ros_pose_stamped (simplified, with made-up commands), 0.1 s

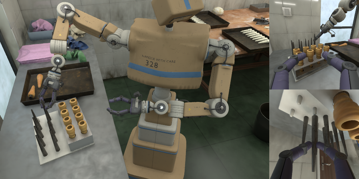R 420 -543 151, 67 -12 -74, 19 98 1, 8, tips 0 -12 146, 0 12 146. L 372 -208 193, 17 -99 -1, -99 -17 3, 38, tips 0 27 146, 0 -27 146. Base. Camera 1025 70 863, -75 -19 -63, -24 97 0
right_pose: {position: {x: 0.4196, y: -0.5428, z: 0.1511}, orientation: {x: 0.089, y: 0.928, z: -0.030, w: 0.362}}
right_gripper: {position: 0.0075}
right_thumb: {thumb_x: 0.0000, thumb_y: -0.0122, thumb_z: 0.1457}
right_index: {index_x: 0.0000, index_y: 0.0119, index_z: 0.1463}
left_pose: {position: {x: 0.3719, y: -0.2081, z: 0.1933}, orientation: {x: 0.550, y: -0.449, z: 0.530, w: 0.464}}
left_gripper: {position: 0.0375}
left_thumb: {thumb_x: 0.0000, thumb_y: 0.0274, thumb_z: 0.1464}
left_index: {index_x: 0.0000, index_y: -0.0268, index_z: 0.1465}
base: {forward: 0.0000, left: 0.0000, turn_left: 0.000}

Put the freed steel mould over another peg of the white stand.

right_pose: {position: {x: 0.4196, y: -0.5423, z: 0.1492}, orientation: {x: 0.089, y: 0.928, z: -0.030, w: 0.361}}
right_gripper: {position: 0.0000}
right_thumb: {thumb_x: 0.0000, thumb_y: -0.0066, thumb_z: 0.1436}
right_index: {index_x: 0.0000, index_y: 0.0040, index_z: 0.1432}
left_pose: {position: {x: 0.3720, y: -0.2082, z: 0.1931}, orientation: {x: 0.550, y: -0.449, z: 0.529, w: 0.464}}
left_gripper: {position: 0.0373}
left_thumb: {thumb_x: 0.0000, thumb_y: 0.0273, thumb_z: 0.1464}
left_index: {index_x: 0.0000, index_y: -0.0269, index_z: 0.1464}
base: {forward: 0.0001, left: 0.0001, turn_left: 0.000}
